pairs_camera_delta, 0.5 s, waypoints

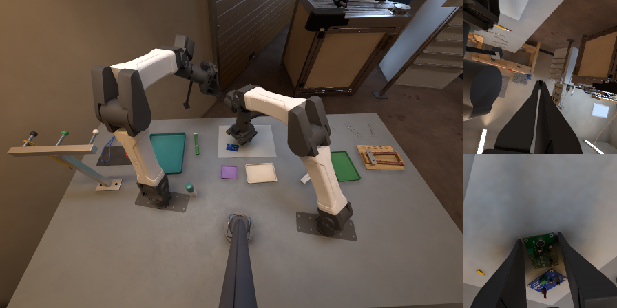R 73 -80 782, -5 59 81, 68 62 -40, 43. L -52 -253 704, 83 12 54, -27 -77 58, 4. Camera 631, 0 -54 -84

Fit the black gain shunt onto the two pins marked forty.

R: position x=-5 y=+4 z=-2 rotation rx=+1.9 ry=+1.2 rz=-1.2 | L: position x=+0 y=+0 z=+0 rotation rx=+0.0 ry=-0.1 rz=-0.1 grip=-4
